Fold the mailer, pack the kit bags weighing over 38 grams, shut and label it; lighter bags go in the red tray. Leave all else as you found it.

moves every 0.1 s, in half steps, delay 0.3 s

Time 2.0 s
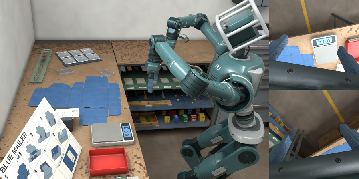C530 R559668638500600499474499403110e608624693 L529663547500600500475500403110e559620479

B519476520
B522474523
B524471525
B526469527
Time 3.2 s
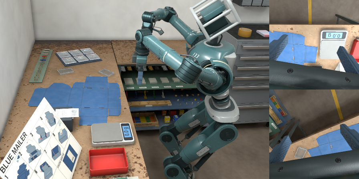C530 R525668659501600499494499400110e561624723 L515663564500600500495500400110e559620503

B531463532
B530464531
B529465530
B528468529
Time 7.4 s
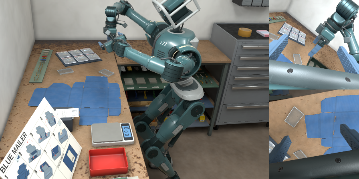C530 R471668675501600499524499403110e487624748 L471638632463509592585462538110e547636531

L428554409572438415500
L448570410570438419500
L468584413568436421500
L488596418565436423500
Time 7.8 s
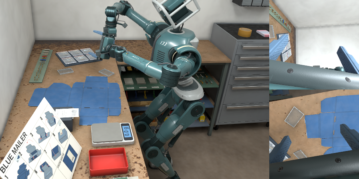C530 R471668675501600499524499403110e487624748 L447641616422503563510402517110e546641530

L509602428559438425500
L527604439553440428500e496518500
L544600450547442430500e498522498
L556596459541444432500e496520500
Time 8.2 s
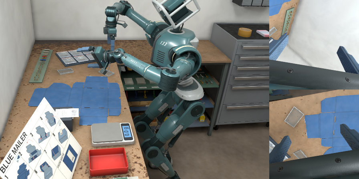C530 R471668675501600499524499403110e487624748 L440659597410531531458419459110e545646530

L567584467535446436500e498516500
L573574475527450441500e498514500
L575562481521454445500e498514500
L575550487516458449500e498512500
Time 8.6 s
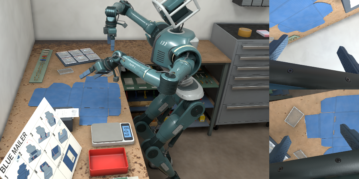C530 R471668675501600499524499403110e487624748 L447678587424563514453461421110e545650530

L574540491512464453500e496510502
L566530493508470460500e500510500
L558524493506474466500e500508500
L550516496505478470500e502508498
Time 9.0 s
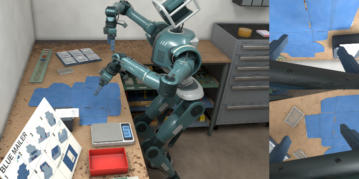C530 R471668675501600499524499403110e487624748 L464694581457590506480497402110e545653529

L542510496503484476500e500506500
L532508499501488482500e500506500
L522504499499492488500
L512502499500496494500
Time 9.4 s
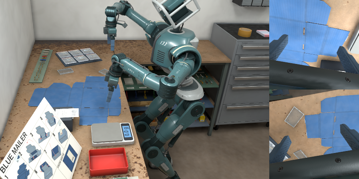C530 R471668675501600499524499403110e487624748 L477700580481598505501505400110e545655529

hold
hold
hold
hold
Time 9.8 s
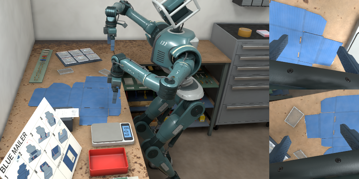C530 R471668675501600499524499403110e487624748 L483701580490599504508505400110e545656529

R504502494498502498500
R507504488494504496500
R511508479490504492500
R515510473488506491500
R520512465483510489500e498504498
R526512457481512485500e498504500
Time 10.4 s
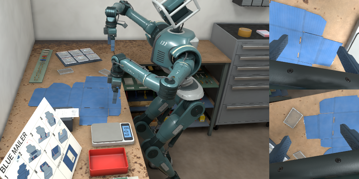C530 R472668674502600498523498403110e486625748 L483701580491599504508505400110e545656529

R532510452477516481500e496510498
R536508446475518475500e494514500
R539504440473522471500e492516498
R541500434472526467500e490520498
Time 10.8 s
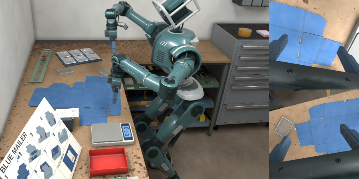C530 R476670667510598485515484402110e485626747 L483701580490599504508505400110e545656529

R541494432470528463500e492518498 L500500500
R541488430470532459500e494518502
R539480428472538453500e492522498
R533472426472540447500e490526498
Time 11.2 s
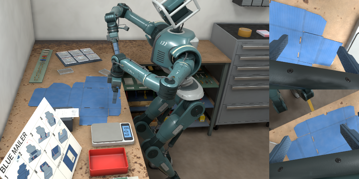C530 R484671654525590464494464407110e484629747 L483701580490599504508505400110e545656529

R525464429471544441500e492526498
R515460431475546437500e492526500
R503458436477548431500e492528498
R487456439479552427500
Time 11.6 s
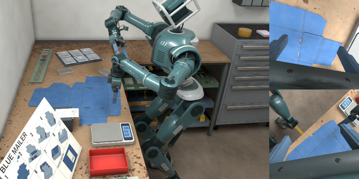C530 R492667638539568438456454422110e482634746 L483701580490599504508505400110e545656529

R472460447480554423500
R456468456482556419500
R438478465486558415500
R427490473488558408500
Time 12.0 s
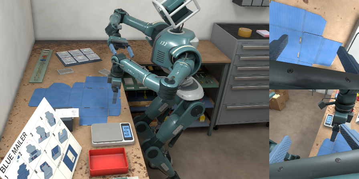C530 R493660626539539417419472448110e480639746 L483701580490599504508505400110e545656529

R417502484489560400500
R408512494491562388500
R408518504490560380500
R414526512486558378500e496512492
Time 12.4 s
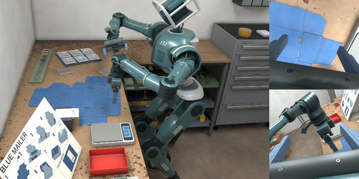C530 R480654616511508401406534493110e479646745 L483701580490599504508505400110e545656529

R427532517485556383500e496506490
R439540523483554387500e496504490
R451548526483554391500e496502490
R461554532483556395500e496502490
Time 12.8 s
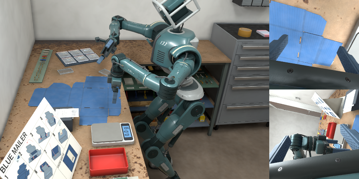C530 R461658617472508404470594517110e478650744 L483701580490599504508505400110e545656529

R474562535483558401500e495504488
R488564539486558407500e496506492
R500566542490558410500e496504492 Le500496498
R510566546492560416500e498500492
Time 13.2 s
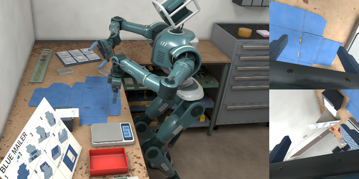C530 R450668623450530419553585499110e477651742 L483701580491599504508505400110e545656529

R520562547497560424500e496502490
R528556547499558432500e496502490 Le500490498
R536550546501556438500
R540548546505554442500
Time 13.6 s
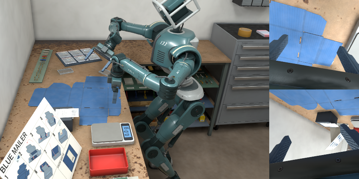C530 R449680630447555435585541466110e476652741 L483701580490599504508505400110e545656529

R540536544508552448500
R542532544512548455500
R542526542512544461500
R542520538512540465500
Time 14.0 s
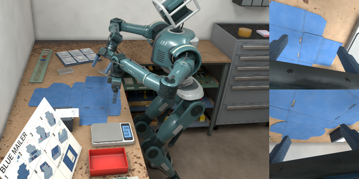C530 R457693642460582458568496427110e476653739 L483701580490599504508505400110e545655529

R540514536513536471500
R534510532513532475500
R529506527513526479500
R525504523511522483500
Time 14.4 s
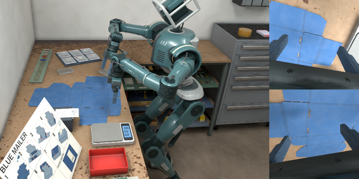C530 R467699651476594477537487408110e475654738 L483701580490599504508505400110e545655529

R521502519509516488500
R517502515508512492500
R510500510506508494500
R504500504502504496500
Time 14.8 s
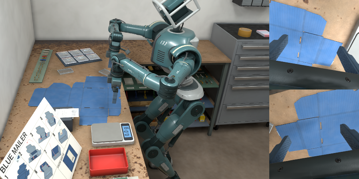C530 R473700657487599489515491402110e475654737 L483701580490599504508505400110e545655529

R500500502
hold
hold
R502542502500500500460 L500542500502502498460
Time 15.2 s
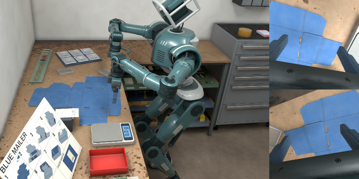C530 R476700659492599494508495400110e475653737 L483701580490599504508505400110e545655529

R504584504498500500460 L500582500504502498460
R504602504496500500461 L500600498504500500462
R504594504 L500594498504500502500
R504572502 L500572500
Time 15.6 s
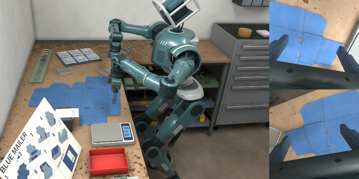C530 R476704659492599494508495400105e475655737 L483704580491599505508506400104e545656529

R500546500 L500548502
R500528500 L500528502
R500516500 L500516500
R500508500 L500508500
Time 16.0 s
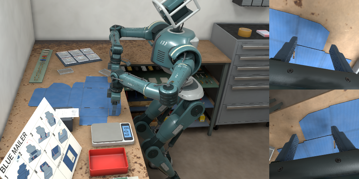C530 R477723660492599492508493401069e476666739 L483723579491599507507508401068e547664529

hold
hold
R502504496 L500504504500500498500
R502502494502500500500 L500502506498500498500
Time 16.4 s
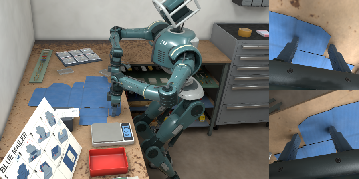C530 R477727660491599493508493401066e477668739 L483727580491599507507508401066e547666530

R502502490 L498500510498502500500
R501502486 L499500512
R501500486 L499500512500500500500
R499500488 L501500512
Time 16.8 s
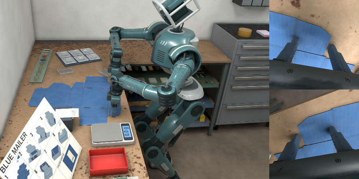C530 R477727660491599495508495400066e476668738 L482727580492600505507506400066e546666530

R492500498498496500500 L499498524502496500500
R480500511496492500500 L500498536504494500500
R475500517496490500500 L498498542504492500500
R475500517496490500500 L498498542504492500500
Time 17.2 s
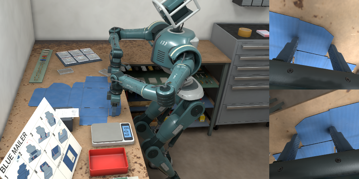C530 R477727659492600496508496400067e476668735 L482727581491600504508504400067e544666531

R475500517496490500500 L498500544504492502500
R473500517496490500500 L498500544504492502500
R473500517498490500500 L498498544504492500500
R473500517496490500500 L496498544506492500500
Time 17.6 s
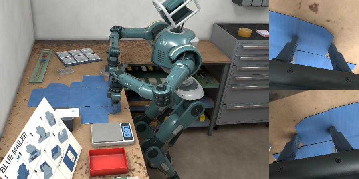C530 R472727664492600495515496401067e477667741 L482727587491600502515504401067e540667533

R475500517496490500500e509490524 L496498544506492502500
R479500515498490500500 L496498542504494502500
R486500507 L495498530
R496500496500498500500 L497498518502500500500
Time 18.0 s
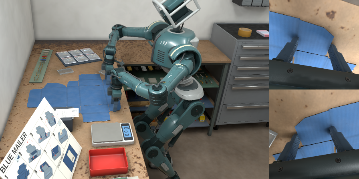C530 R466727670493600494521496402067e480666746 L482727594491600502522504403067e536668535

R502498490506498502500 L497496512496500498500
R502496490510498504500 L497494512490500498500e475488515
R502494490514498505500 L497492512486502497500
R503490488516500505500 L497488512484502497500
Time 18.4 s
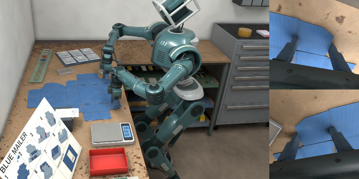C530 R463727672492600496524498403067e480664748 L482727597492600500525502403067e533669538

R503484486514500505500 L497482514486502497500
R503478484510498504500 L497476516490502498500
R505470480500498500500 L495470520502502500500
R507466476488498497500 L495468524514502503500
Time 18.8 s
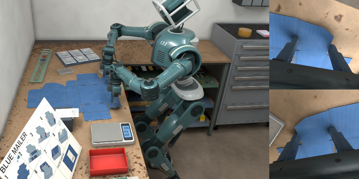C530 R463725672489599510524512404067e477663742 L482725598495599486525488404067e527667542

R509464474478498495500 L493466526522500507500
R507468476472498493500 L495470524526500507500
R500484500476500493500 L500484500524500505500
R493502528482500495500 L507502472518500503500
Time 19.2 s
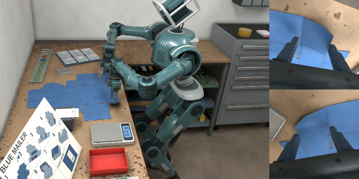C530 R464719670489599510525512404067e476660738 L481718600494599487524489404067e524664544

R492524536486500497500 L508524464514500503500
R493540526486500497500 L509540474514500503500
R496546510488500497500 L504546490512500503500
R500538498490500496500e509510512 L500538502510500504500
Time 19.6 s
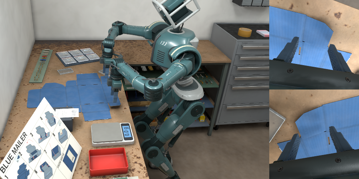C530 R463716671492600496525498403066e479661747 L481716599492600500525502403066e530664538

R502518492490500496500e506506510 L498518508510500504500
R501498488488500499500e506502510 L496498510512500503500
R503484488488500499500 L497482512512500503500
R504474490490500496500 L499476512510500502500
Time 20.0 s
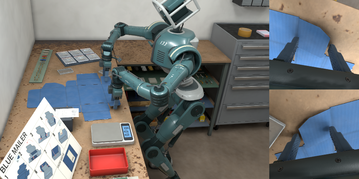C530 R463725674495599486525488404066e483664753 L482725596489599510524513404066e538669534

R503468488490500496500 L497468512510500504500
R505464484488500497500 L495464516512500503500e506488494
R507462478484500497500 L493462522516500503500e502484496
R507464474482500495500 L493464526518500503500e502492498
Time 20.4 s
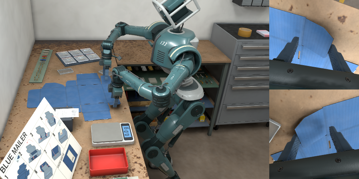C530 R463721671497597478524479405066e485664755 L482721599487597518524521405066e540669533

R509468468482500495500 L491468532518500505500
R510474461482500495500 L492476536518500505500
R512488457484500495500 L490488543516500503500
R512502455486500497500 L488500547514500503500
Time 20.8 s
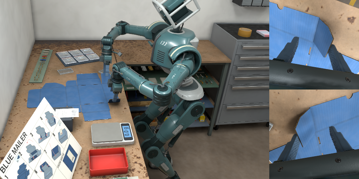C530 R465714667499595468524469408066e486663757 L480714603484595528523531408066e540667533

R512512453488500497500 L488510547512500503500
R512518457490500496500 L490518543512500503500
R510522463488500497500 L490522537512500503500
R507526472486500497500 L491526528512500503500
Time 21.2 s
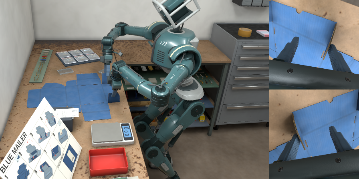C530 R467711658502590457522458412066e484664754 L478711612482590539522543412066e538669534

R505528478488500497500 L495528522512500503500
R505530484490500498500 L497530516510500502500
R504526490 L496526510
R502520496 L498520504
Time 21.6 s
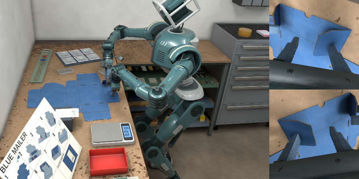C530 R469716650504585448521449417066e483669751 L476716620479585548521552417066e536673537

R500512498 L500512502
R500506500502500500500 L500504498
R498482508510500502500 L502480490492500498500
R493456520518500503500e486458493 L503454478480500495500e480458499
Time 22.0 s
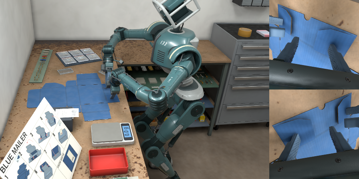C530 R469720648504584445521446419066e484672751 L476720622479584551520554419065e536677537

R481432533528500509500 L500432464470500493500e468440505
R474428539535500510500 L498428454466500492500e468434507
R479450527524500507500 L496452466476500493500e478458507
hold
